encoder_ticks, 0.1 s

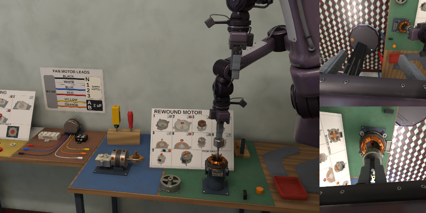R joints 100 39 -117 104 -68 2 116, 457 -176 1063, 0 0 -100, -61 80 1, 7. L joints 163 16 -116 114 -55 62 -145, 343 22 1396, 0 0 -100, 41 -91 0, 110. Torso joints 922. Base. Camera 20 895 1606, 54 -77 -35, -82 -57 0
3182,2496,717,3236,1275,2074,3373,7,3901,2233,723,3342,1420,2753,396,110,922,0,0,2048

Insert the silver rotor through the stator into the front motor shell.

3167,2495,712,3230,1288,2060,3368,0,3902,2235,724,3345,1420,2752,397,110,922,0,0,2048
